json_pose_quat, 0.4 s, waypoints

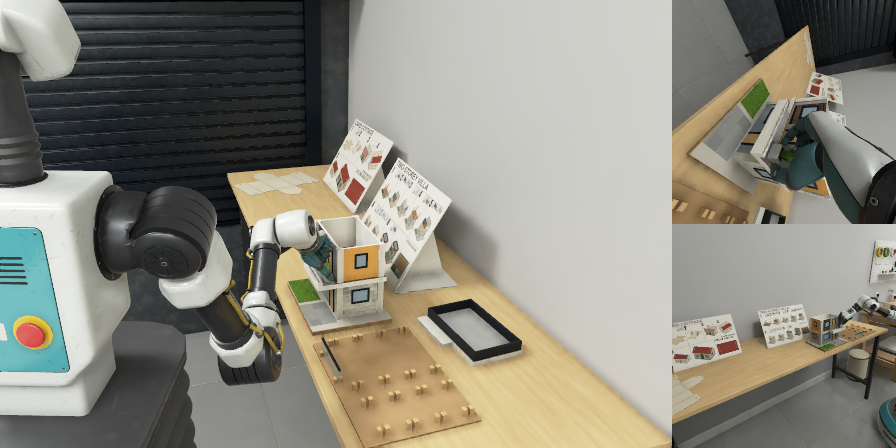R 562 -365 147, 18 -53 -83, 95 32 0, 20, tips 14 22 124, 15 72 125, 7 43 74, -10 41 65, -22 40 58. Base. Camera -679 -411 788, 92 2 -38, 2 -100 0
{"arm": {"position": [0.562, -0.365, 0.147], "rotation": [0.238, 0.557, 0.777, -0.171], "gripper": 0.020, "thumb": [0.014, 0.022, 0.124], "index": [0.015, 0.072, 0.125], "middle": [0.007, 0.043, 0.074], "ring": [-0.010, 0.041, 0.065], "little": [-0.022, 0.040, 0.058]}, "base": [0.000, 0.000, 0.000]}

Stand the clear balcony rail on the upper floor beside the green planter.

{"arm": {"position": [0.557, -0.351, 0.240], "rotation": [0.237, 0.556, 0.777, -0.175], "thumb": [0.015, 0.023, 0.124], "middle": [0.007, 0.043, 0.073], "ring": [-0.010, 0.040, 0.066], "little": [-0.021, 0.040, 0.059]}}
